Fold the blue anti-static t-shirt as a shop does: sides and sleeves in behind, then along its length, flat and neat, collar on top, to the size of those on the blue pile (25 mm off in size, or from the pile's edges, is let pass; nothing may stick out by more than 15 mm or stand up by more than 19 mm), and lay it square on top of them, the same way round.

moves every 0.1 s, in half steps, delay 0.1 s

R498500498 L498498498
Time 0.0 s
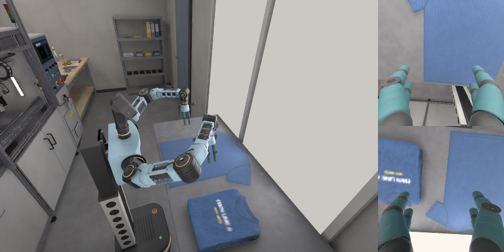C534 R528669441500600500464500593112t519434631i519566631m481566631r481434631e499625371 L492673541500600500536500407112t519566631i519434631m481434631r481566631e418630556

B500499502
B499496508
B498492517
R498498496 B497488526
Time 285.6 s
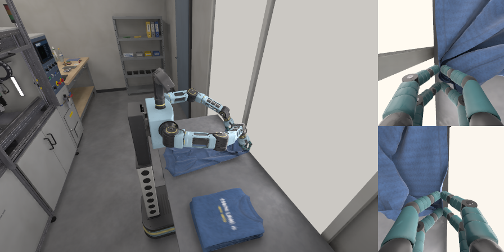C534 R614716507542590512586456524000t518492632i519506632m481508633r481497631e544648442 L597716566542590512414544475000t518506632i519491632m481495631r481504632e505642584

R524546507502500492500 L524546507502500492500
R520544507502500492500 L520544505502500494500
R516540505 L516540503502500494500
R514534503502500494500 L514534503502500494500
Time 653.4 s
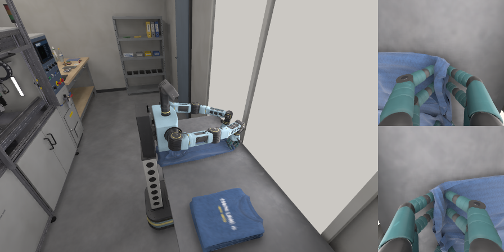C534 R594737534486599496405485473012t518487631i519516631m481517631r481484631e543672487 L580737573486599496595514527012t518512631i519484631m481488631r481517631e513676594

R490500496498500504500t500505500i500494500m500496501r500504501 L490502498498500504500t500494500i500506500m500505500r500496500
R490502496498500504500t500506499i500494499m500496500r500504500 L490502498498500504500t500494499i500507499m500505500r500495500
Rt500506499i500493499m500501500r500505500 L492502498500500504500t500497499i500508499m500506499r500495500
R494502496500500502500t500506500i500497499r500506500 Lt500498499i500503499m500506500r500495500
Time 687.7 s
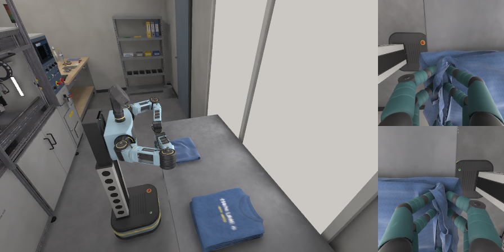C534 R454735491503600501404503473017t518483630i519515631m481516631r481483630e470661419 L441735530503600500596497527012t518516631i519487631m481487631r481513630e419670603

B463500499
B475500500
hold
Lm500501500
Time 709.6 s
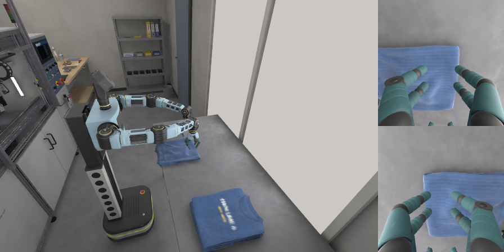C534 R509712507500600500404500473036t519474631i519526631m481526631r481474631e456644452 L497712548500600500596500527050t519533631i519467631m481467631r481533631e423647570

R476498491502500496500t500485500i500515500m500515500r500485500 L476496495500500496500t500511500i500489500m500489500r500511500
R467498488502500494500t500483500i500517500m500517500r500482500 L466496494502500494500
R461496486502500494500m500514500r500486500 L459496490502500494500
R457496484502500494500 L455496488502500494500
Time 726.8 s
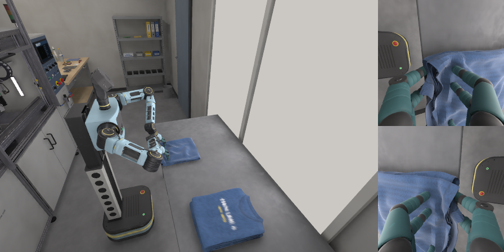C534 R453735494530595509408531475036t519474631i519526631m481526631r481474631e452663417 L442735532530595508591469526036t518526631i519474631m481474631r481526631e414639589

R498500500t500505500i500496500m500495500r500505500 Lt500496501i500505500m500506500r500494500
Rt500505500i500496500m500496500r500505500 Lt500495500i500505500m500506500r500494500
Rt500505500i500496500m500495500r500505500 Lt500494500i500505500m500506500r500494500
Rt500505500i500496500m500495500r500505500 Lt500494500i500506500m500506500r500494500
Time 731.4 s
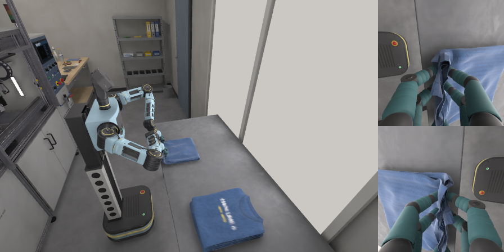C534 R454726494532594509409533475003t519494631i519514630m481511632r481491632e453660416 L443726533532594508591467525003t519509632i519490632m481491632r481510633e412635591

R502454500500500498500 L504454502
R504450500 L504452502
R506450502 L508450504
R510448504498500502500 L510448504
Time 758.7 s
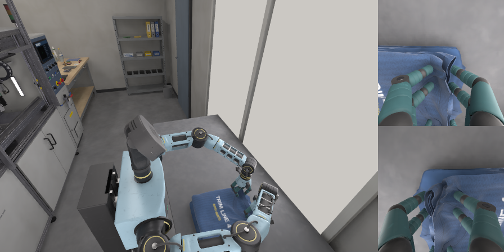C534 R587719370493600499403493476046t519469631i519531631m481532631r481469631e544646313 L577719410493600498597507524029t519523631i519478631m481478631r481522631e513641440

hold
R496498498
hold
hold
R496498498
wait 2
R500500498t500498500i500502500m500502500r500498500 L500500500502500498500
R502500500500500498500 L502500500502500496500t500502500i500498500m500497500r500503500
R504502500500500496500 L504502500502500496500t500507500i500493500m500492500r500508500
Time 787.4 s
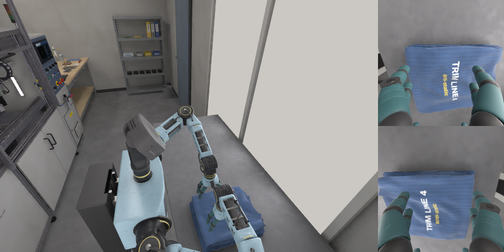C534 R541700357510599502403510476112t519434631i519567631m481566631r481434631e541630281 L531700398510599502597489524112t519566631i519434631m481434631r481566631e496618462

R539500510 L539500510500500502500
R547500512500500502500 L547500512500500502500
R551500512500500502500 L551498512500500502500
R551498512500500502500 L551498514498500502500
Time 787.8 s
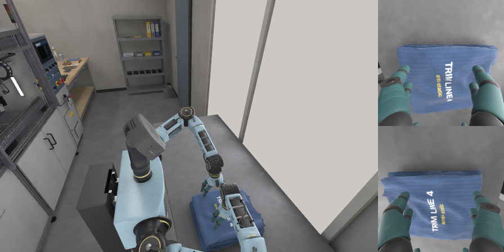C534 R548700358509600502403509476112t519434631i519567631m481566631r481434631e542631282 L538700400508600502597491524112t519566631i519434631m481434631r481566631e497619461

R545498512500500502500 L545498512498500502500
R539498510500500502500 L537498510
L522498505500500500500
R510500502 L510500502
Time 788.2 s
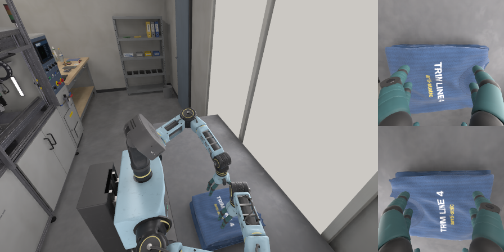C534 R556700360506600502403507476112t519434631i519567631m481566631r481434631e543632284 L546700402507600501597493524112t519566631i519434631m481434631r481566631e499621460

hold
hold
hold
R514500503 L514500503
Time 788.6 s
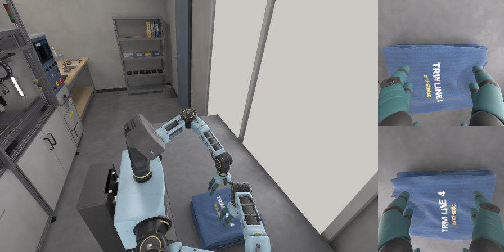C534 R557700360507600502403507476112t519434631i519567631m481566631r481434631e543632285 L547700402507600501597493524112t519566631i519434631m481434631r481566631e499621459

R532500508e503498516 L532500508
R551500514e505500526 L551500514e515506481
R563500515500500500500e505500530 L563502515500500500500
R569500517500500500500 L571502517500500500500
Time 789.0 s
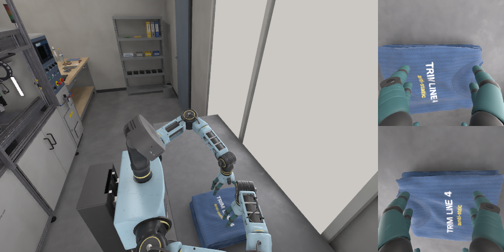C534 R563700362506600502403506476112t519434631i519567631m481566631r481434631e543632287 L553701404506600501597494524112t519566631i519434631m481434631r481566631e501622458

R573502518500500500500 L573502518500500500500
R573502518500500500500 L573502518500500500500
R571502517500500500500 L569502519500500500500
R561502515 L561502515
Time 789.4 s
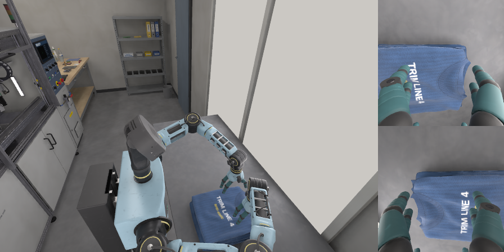C534 R577701365505600501403505476112t519434631i519567631m481566631r481434631e544633294 L566701407505600501597495524112t519566631i519434631m481434631r481566631e505625453

R551502512 L551500512
R530500509 L530500509
hold
R502498500 L502498500
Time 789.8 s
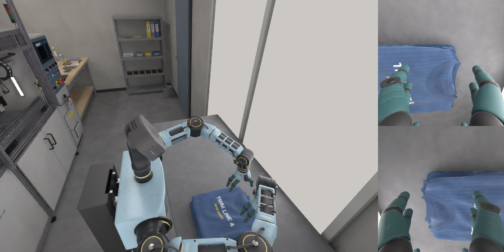C534 R585701367505600501403505476112t519434631i519567631m481566631r481434631e545635300 L575701409505600501597495524112t519566631i519434631m481434631r481566631e509628448

L498498498
hold
hold
hold
R486502499500500502500 L486502497500500502500
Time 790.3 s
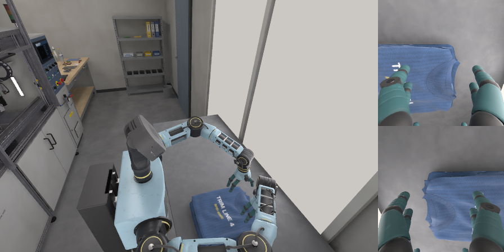C534 R585701367505600501403505476112t519434631i519567631m481566631r481434631e545636300 L575701409505600501597495524112t519566631i519434631m481434631r481566631e509628448

R474504495498500506500 L474504495498500506500
R464506492498500508500 L464506492498500508500
R460510492496500510500 L459510490498500510500
R457514490496500510500e500502494 L457514490496500510500
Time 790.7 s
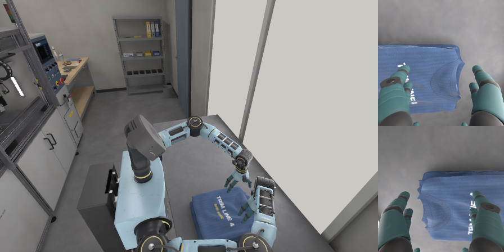C534 R581702366502600501403502476112t519434631i519567631m481566631r481434631e545636299 L571702408502600500597498524112t519566631i519434631m481434631r481566631e508628449

R458518492497500512500 L457518490497500512500
R460522492497500512500 L459522490497500512500
R464526492497500514500 L464524492497500512500
R470528493497500514500 L468528494497500514500
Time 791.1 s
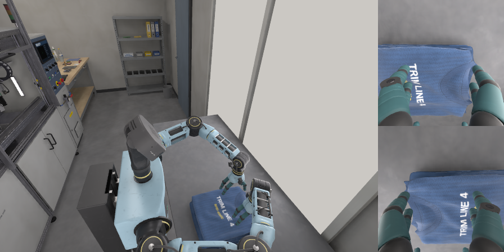C534 R574706365495600499403495476112t519434631i519567631m481566631r481434631e545637297 L564706406495600499597505524112t519566631i519434631m481434631r481566631e507629451

R476530495497500512500 L476528493497500514500
R486530497498500510500 L484530495
R490532498498500508500 L490532496498500508500
R496532498 L494534498
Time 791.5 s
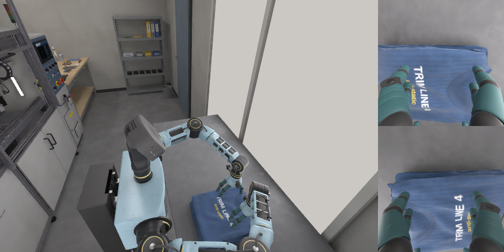C534 R570711364488599497404488476112t519434631i519567631m481566631r481434631e545640298 L560711405488599497596512524112t519566631i519434631m481434631r481566631e508632451

R496532500 L494534498
R498532500 L496530500
R498526500 L496526500
R500518498 L500518502
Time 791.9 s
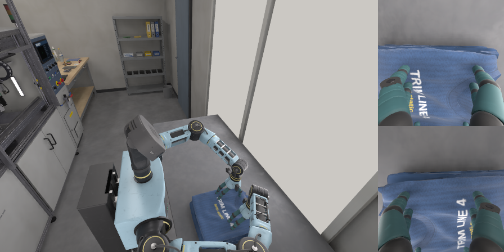C534 R570717365486599497404486476112t519434631i519567631m481566631r481434631e545643299 L559717405486599497596514524112t519566631i519434631m481434631r481566631e509635450

R504508498 L502508502
R506502498 L504502502
R508500498 L506500504
R510500498 L508500504t499500500
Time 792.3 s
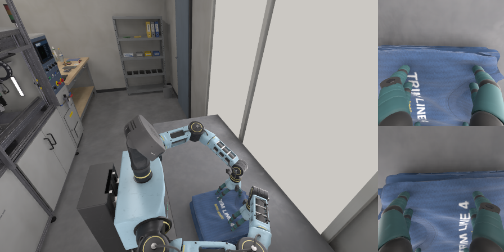C534 R571719364487599497404486476112t519434631i519567631m481566631r481434631e545645300 L560719405486599497596514524112t519566631i519434631m481434631r481566631e509637449

R510500498 L508500504
R510498498t500499500r500499500 L506500504
R508498498 L504500502
L502500502
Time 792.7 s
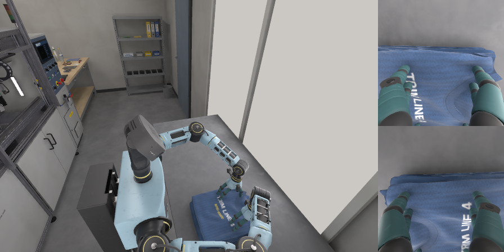C534 R573719364487599497404486476112t519434631i519567631m481566631r481434631e545645300 L562719406486599497596514524112t518566631i519434631m481434631r481566631e510637448

R500500500
hold
Lt501501500
hold
Rr500501500
Lr500501501
Rt499500500
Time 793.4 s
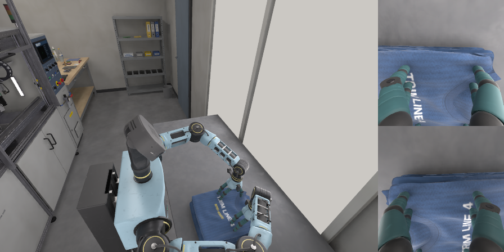C534 R574719364487599497404486476112t519434631i519567631m481566631r481434631e545645301 L562719406487599497596514524112t519566631i519434631m481434631r481566631e510637448

R498500498
R498502498e500494506 L500502500
R500504500t500501500e500494510 Lr500500499
R502502500e500502508 L500502500
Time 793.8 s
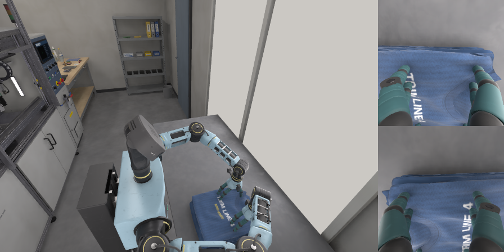C534 R573719364487599497404486476112t518434631i519567631m481566631r481434631e545645301 L562719406487599497596514524112t519566631i519434631m481434631r481566632e510637448

R504500500e500504508 L502502502
R504500500r500499500 Lt500500499r500501499
R506500500 L504500502
R506500500t501499499 L504502502r500502499
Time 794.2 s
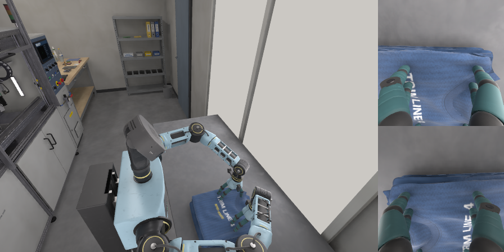C534 R574719364487599497404486476112t518435631i519567631m481566631r481435631e545644301 L563719406487599497596514524112t519566631i519434631m481434631r481565631e510638448

R506500500 L504500502
R504500500 L502500502
R502500500t500498500
hold
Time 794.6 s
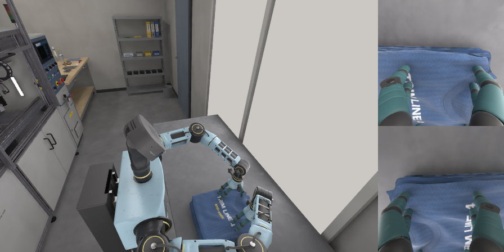C534 R576719364487599497404486476112t519435631i519567631m481566631r481434631e545645302 L564719407487599497596514524112t519566631i519434631m481434631r481566631e510638447

hold
Lt499501501
L500500500
hold
Rt500501500
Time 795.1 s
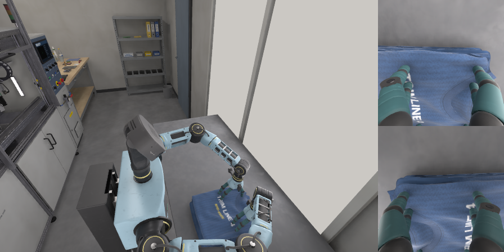C534 R576719364487599497404486476112t519433631i519567631m481566631r481434631e545645302 L564719407487599497596514524112t518567631i519434631m481434631r481566631e510638447

hold
R500498498 L498498500t500500499
R500490498 L498490500t501500499
R500478498 L498478500r500501500
R498468500 L500466500
R498460500 L500460500
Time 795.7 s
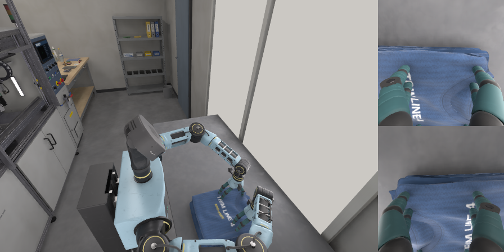C534 R576718364487599497404486476112t519434631i519567631m481566631r481434631e545644302 L564718407487599497596514524112t519566631i519434631m481434631r481567631e510637448

R500456500500500498500 L502456500500500498500r500499500
R504454500502500496500 L504454502502500494500e498472500
R508456502502500492500 L510454502502500492500
R512456503502500490500 L514456503502500490500
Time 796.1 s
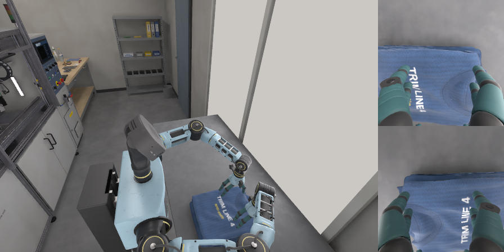C534 R577711364488599497404488476112t519434631i519567631m481566631r481434631e545641301 L565711407488599497596512524112t519566631i519434631m481434631r481566631e509633449

R516458505502500490500 L520458505502500490500
R516462505502500492500 L522462507504500492500
R516466505502500492500 L522468507504500492500
R514472503502500494500 L518474505
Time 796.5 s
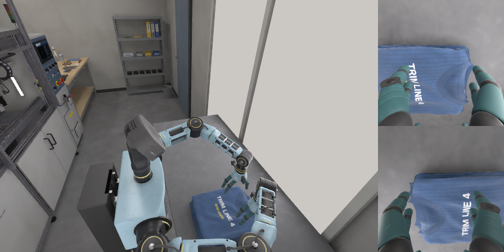C534 R580703365493600498403493476112t519434631i519567631m481566631r481434631e545637300 L568703408494600498597507524112t519566631i519434631m481434631r481566631e509629449

R508484502502500496500 L512484501
R502492502 L504492500500500498500
hold
R498498500
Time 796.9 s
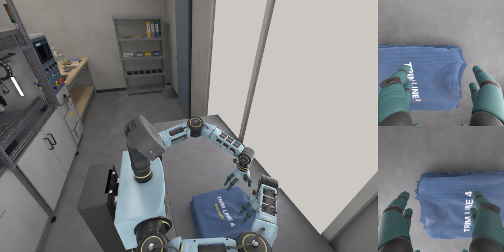C534 R582700366496600499403496476112t519434631i519567631m481566631r481434631e545636300 L571700409496600499597504524112t519566631i519434631m481434631r481566631e509628448

hold
R496498498 L494500498
R488500497500500498500e500492498 L484500497500500498500
R478500493 L472500493502500496500
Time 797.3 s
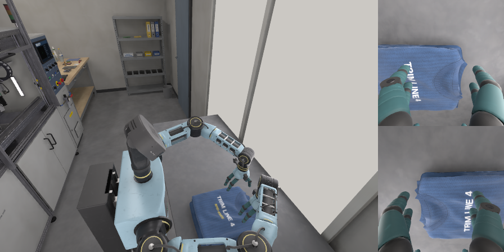C534 R582700366496600499403496476112t519434631i519567631m481566631r481434631e545636300 L571700409496600499597504524112t519566631i519434631m481434631r481566631e509628448

R470498491500500496500 L459500490502500496500
R463498490 L451500488502500496500
R459498490502500498500 L447500487502500494500
R457500488502500498500 L443504487500500494500
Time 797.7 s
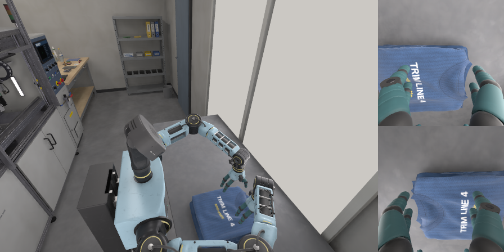C534 R577700364499600499403498476112t519434631i519567631m481566631r481434631e545634297 L564700407500600500597500524112t519566631i519434631m481434631r481566631e506626452

R453498488502500496500 L441506487500500494500
R451498488 L437508485502500494500
R449498488500500496500 L435508483502500494500
R447500487 L433508483502500494500
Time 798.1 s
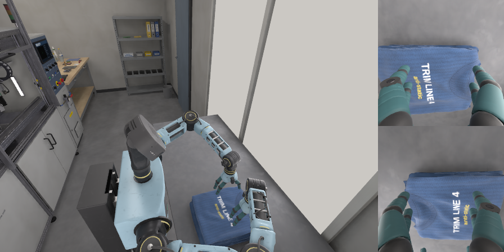C534 R569700363501600500403501476112t519434631i519567631m481566631r481434631e544633291 L555702405504600501597496524112t519566631i519434631m481434631r481566631e502623457

R447500487502500496500e495490476 L433510481502500494500e485486513
R447500487 L433512481502500494500e487486511
R445500487502500496500 L431516481502500494500e488488509
R447500487500500496500 L429518481502500494500
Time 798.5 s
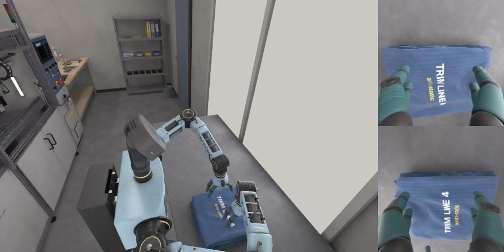C534 R560700360504600501403504476112t519434631i519567631m481566631r481434631e543632286 L543704402509600502597491524112t519566631i519434631m481434631r481566631e499621460

R447500487500500496500 L429522481502500494500
R449498486500500496500 L435524483502500494500
R451498488502500496500 L449528486502500494500
R455498488 L463532490
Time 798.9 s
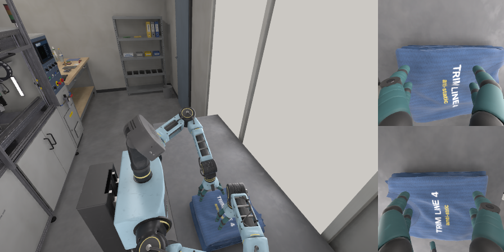C534 R551700358507600502403507476112t519434631i519567631m481566631r481434631e542631283 L532708399513599503596486524112t519566631i519434631m481434631r481566631e498620461

R457500490500500498500 L476536493502500498500
R461500490500500496500 L486542497
R466500492 L492542498
R472500493 L494538500
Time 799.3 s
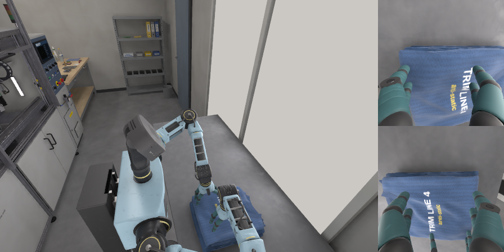C534 R544700356510600502403510477112t519434631i519567631m481566631r481434631e541630281 L528714398515599504596485524112t519566631i519434631m481434631r481566631e500622459

R482500495 L494524500
R490500496500500500500 L492512498
L490504498
L490502498
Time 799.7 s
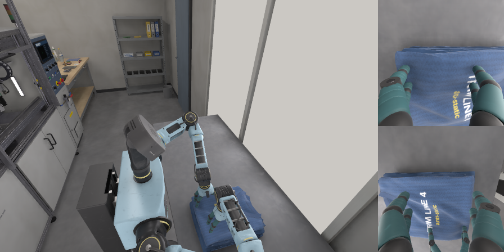C534 R542700356510599502403510477112t519434631i519567631m481566631r481434631e541630280 L527718397515599504596485524112t519566631i519434631m481434631r481566631e501625459

L490500498i500499500
L490500500
hold
L496500500500500498500
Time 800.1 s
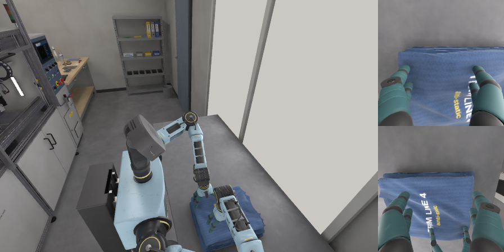C534 R542700356510599502403510477112t519434631i519567631m481566631r481434631e541630280 L526718397514599504596485524112t519566631i519434631m481435632r481566631e501625459

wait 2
Lm500498499
L500500500
L502500500
L504500502
L506500502
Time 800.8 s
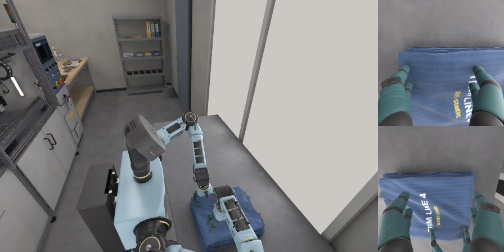C534 R542700356510599502403510477112t519434631i519567631m481566631r481434631e541630280 L526718397515599504596485524112t519566631i519434631m481434631r481566631e501625459

L506500502
L506498500e502494496
L504492500e500490498
R498498500 L502482500
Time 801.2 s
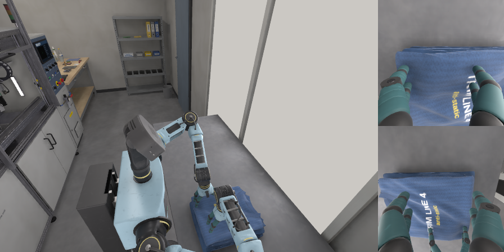C534 R542700356510599502403510477112t519434631i519567631m481566631r481434631e541630280 L527718398515599504596485524112t519566631i519433631m481433630r481566631e501625459

L500472500m500501500
L500466500
L502460500i500501500
L504458502500500502500
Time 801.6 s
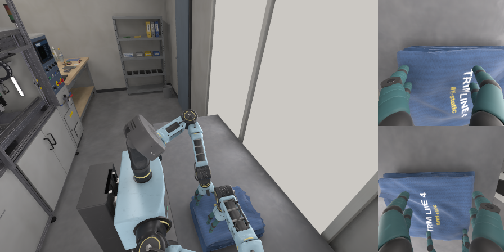C534 R542700356510599502403510477112t519434631i519567631m481566631r481434631e541630280 L528714398515599504596484524112t519566631i519433631m481433630r481566631e500623459

L504458502498500504500
L508458502498500506500
L508460502
L510462504498500504500
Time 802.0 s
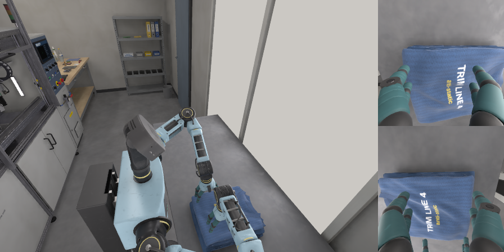C534 R542700356510599502403510477112t519434631i519567631m481566631r481434631e541630280 L529707398513599503596486524112t519566631i519434631m481434630r481566631e497620461

L508466504500500504500
L506472502500500504500
L504482502
hold
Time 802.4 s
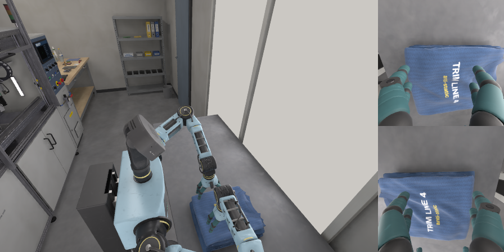C534 R542700356510599502403510477112t519434631i519567631m481566631r481434631e541630280 L531701399511599503596489524112t519566631i519434631m481434630r481566631e496618462

hold
hold
R512500503500500502500 L512500503498500502500
R528502509500500504500 L528502507498500504500e506502496
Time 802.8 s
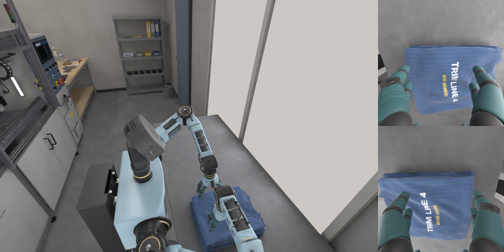C534 R542700356510599502403510477112t519434631i519567631m481566631r481434631e541630280 L531700399510599503597489524112t519566631i519434631m481434630r481566631e495618462

R545502512498500506500 L545502512498500506500
R555502515498500506500 L555504513498500506500
R559502515498500506500e507502524 L559504515498500508500
R557504517498498506500e507502526 L559504515498500506500
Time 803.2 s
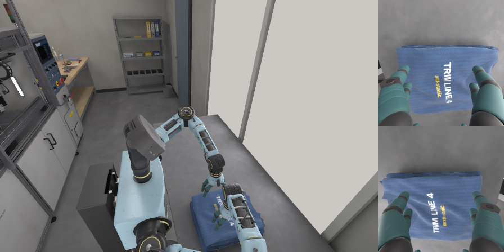C534 R550701358506600501403506477112t519434631i519567631m481566631r481434631e542631282 L539701401506600501597494524112t519566631i519434631m481434630r481566631e497619461

R553502515498500506500 L553502513498500506500
R543502512 L543502510498500504500
R526500507500500502500 L526500507
hold
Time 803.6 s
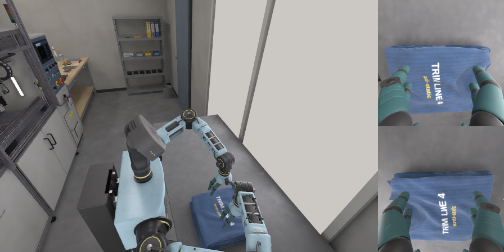C534 R559701361502600500403502476112t519434631i519567631m481566631r481434631e543632286 L548701403502600500597498524112t519566631i519434631m481434630r481566631e500621458

R502498500 L502498500
hold
L498498500500500500500
hold
